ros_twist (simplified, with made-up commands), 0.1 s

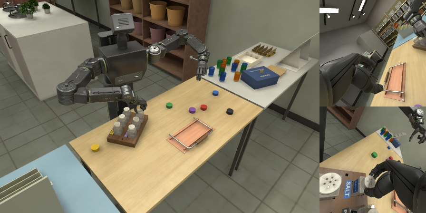R 355 -33 110, 0 0 -100, -20 98 0, 31, tips 13 17 104, 20 60 105, 5 59 105, -8 35 51, -18 34 46. L 401 358 252, 38 -33 -86, -66 55 -50, 49, tips 13 -8 105, 20 -70 105, 5 -70 105, -8 -34 55, -17 -32 50. Base. Camera 1330 -464 970, -68 40 -61, 49 87 2

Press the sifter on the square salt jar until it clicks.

right_twist: {linear: {x: 0.000, y: 0.000, z: 0.000}, angular: {x: 0.00, y: 0.00, z: 0.00}}
right_gripper: {position: 0.035}
right_thumb: {thumb_x: 0.000, thumb_y: -0.012, thumb_z: 0.001}
right_index: {index_x: 0.001, index_y: 0.012, index_z: 0.001}
right_middle: {middle_x: 0.000, middle_y: 0.012, middle_z: 0.001}
right_ring: {ring_x: 0.000, ring_y: 0.000, ring_z: 0.000}
right_little: {little_x: 0.000, little_y: 0.000, little_z: 0.000}
left_twist: {linear: {x: 0.000, y: 0.000, z: 0.000}, angular: {x: 0.00, y: 0.00, z: 0.00}}
left_gripper: {position: 0.049}
left_thumb: {thumb_x: 0.000, thumb_y: 0.000, thumb_z: 0.000}
left_index: {index_x: 0.000, index_y: 0.000, index_z: 0.000}
left_middle: {middle_x: 0.000, middle_y: 0.000, middle_z: 0.000}
left_ring: {ring_x: 0.000, ring_y: 0.000, ring_z: 0.000}
left_little: {little_x: 0.000, little_y: 0.000, little_z: 0.000}
cmd_vel: {linear: {x: 0.000, y: 0.000}, angular: {z: 0.00}}
